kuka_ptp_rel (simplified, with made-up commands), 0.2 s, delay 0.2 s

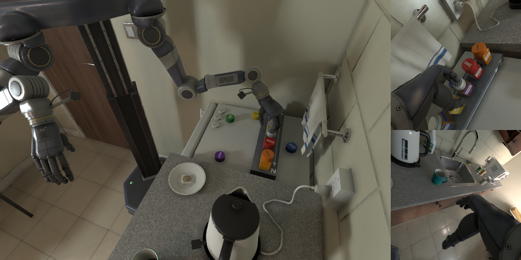R joints 52 63 -78 127 40 -97 59, 423 -162 302, 0 0 -100, 100 0 0, 96, tips 15 -12 123, 21 106 124, 4 106 125, -13 107 122, -28 104 102. L joints 76 26 -17 79 33 -71 -40, 373 592 130, 5 3 -100, -94 -34 -6, 42, tips 15 -17 125, 24 -74 124, 6 -74 124, -10 -40 66, -21 -39 59. Torso joints 749. Base. Camera 910 113 791, -68 18 -71, 32 94 -7

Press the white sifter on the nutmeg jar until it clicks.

R: PTP_REL {A1 0.73, A2 -0.15, A3 -0.05, A4 0.32, A5 0.10, A6 0.24, A7 -0.34}
L: PTP_REL {A1 -0.14, A2 0.48, A3 0.28, A4 3.98, A5 -0.86, A6 -3.67, A7 2.74}
L: GRIP(50.3)
L: SET_thumb({thumb_x 0.0, thumb_y 2.6, thumb_z 0.0})
L: SET_index({index_x -0.8, index_y -4.3, index_z -0.3})
L: SET_middle({middle_x 0.2, middle_y -4.6, middle_z -0.5})
